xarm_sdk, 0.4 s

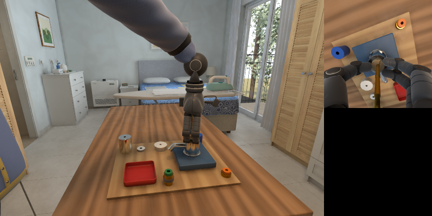R 836 88 911, 0 0 -100, -31 -95 0, 23, tips 0 -25 158, 15 20 160, -15 20 160. Base. Camera 699 -468 1197, 5 96 -28, 100 -5 -1
arm.set_servo_cartesian([836.3, 88.1, 911.5, 180.0, 0.1, -18.2])
arm.set_gripper_position(129)
arm.move_thumb(0.0, -25.3, 157.9)
arm.move_index(15.2, 20.4, 160.4)
arm.move_middle(-15.2, 20.4, 160.2)
base.move(0.0, 0.0, 0.0)

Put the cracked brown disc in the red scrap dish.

arm.set_servo_cartesian([836.7, 88.2, 943.5, 180.0, 0.1, -18.2])
arm.set_gripper_position(46)
arm.move_thumb(0.0, -19.7, 155.7)
arm.move_index(15.2, 13.9, 157.8)
arm.move_middle(-15.2, 13.8, 157.6)
